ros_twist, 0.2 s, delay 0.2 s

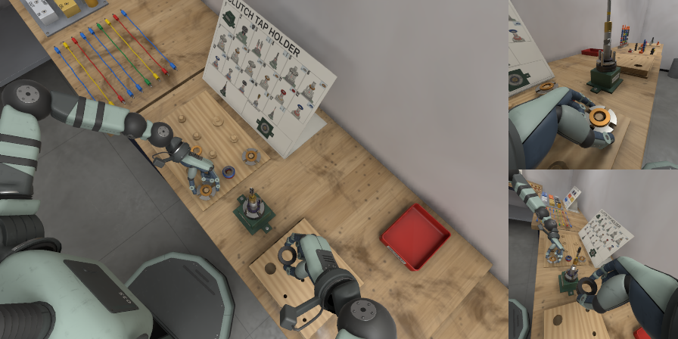R 403 -253 270, -25 37 -90, 83 56 0, 17, tips 13 19 104, 13 60 105, 5 38 53, -8 37 47. L 435 48 22, -49 -53 -69, -73 68 -1, 36, tips 12 -6 104, 12 -71 105, 6 -38 53, -9 -36 47. Base. Camera 325 -253 847, 28 26 -93, 63 -77 -3

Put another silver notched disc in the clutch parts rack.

right_twist: {linear: {x: 0.000, y: 0.000, z: 0.000}, angular: {x: 0.00, y: 0.00, z: 0.00}}
right_gripper: {position: 0.002}
right_thumb: {thumb_x: 0.000, thumb_y: 0.000, thumb_z: 0.000}
right_index: {index_x: 0.000, index_y: 0.000, index_z: 0.000}
right_middle: {middle_x: 0.000, middle_y: 0.000, middle_z: 0.000}
right_ring: {ring_x: 0.000, ring_y: 0.000, ring_z: 0.000}
left_twist: {linear: {x: 0.000, y: 0.000, z: 0.000}, angular: {x: 0.00, y: 0.00, z: 0.00}}
left_gripper: {position: 0.049}
left_thumb: {thumb_x: 0.000, thumb_y: 0.017, thumb_z: 0.000}
left_index: {index_x: 0.000, index_y: -0.022, index_z: 0.000}
left_middle: {middle_x: 0.000, middle_y: 0.003, middle_z: 0.023}
left_ring: {ring_x: 0.000, ring_y: 0.004, ring_z: 0.020}
cmd_vel: {linear: {x: 0.000, y: 0.000}, angular: {z: 0.00}}
